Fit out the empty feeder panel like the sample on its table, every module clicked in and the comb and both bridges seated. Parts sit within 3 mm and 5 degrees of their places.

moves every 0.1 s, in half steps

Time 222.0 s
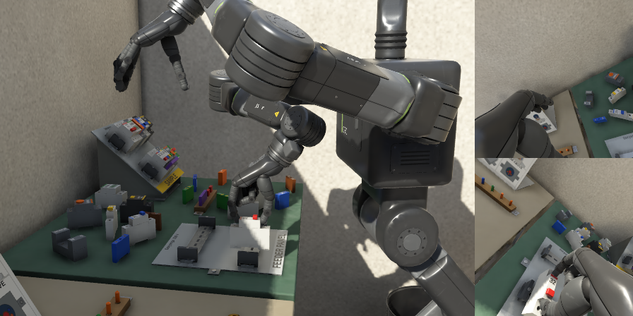C513 R506586481501600500401501515025t515519624i515574625m506544563r490542556l478542551e493525544 L459517475500600500600500504096t515512623i521394624m504394625r487393622l472396602e510501410

hold
hold
hold
R501498506
hold
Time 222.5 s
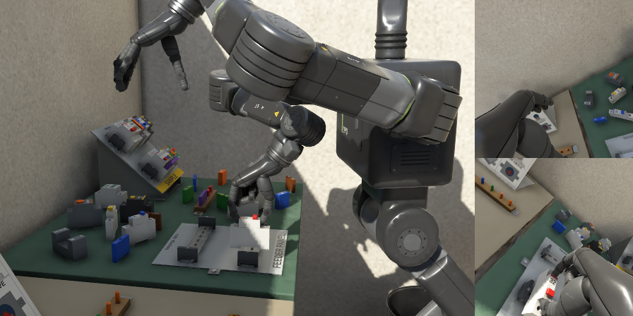C513 R506586481501600500401501515025t515519624i515574625m506544563r490542556l478542551e493525545 L459517475500600500600500504096t515512623i521394624m504394625r487393622l472396602e510501410

hold
hold
R502500499502502504500
R502504499505502507500e503518486
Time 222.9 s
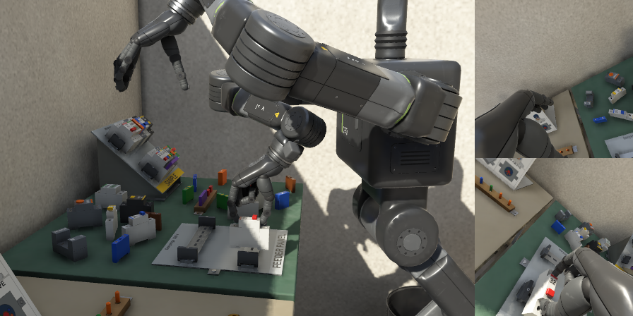C513 R506587481499600501401499516025t515519624i515574625m506544563r490542556l478542551e493525544 L459517475500600500600500504096t515512623i521394624m504394625r487393622l472396602e510501410

R503518501e503542492
R503530501e504554500
R502530499e503546503
R502522499e504538500
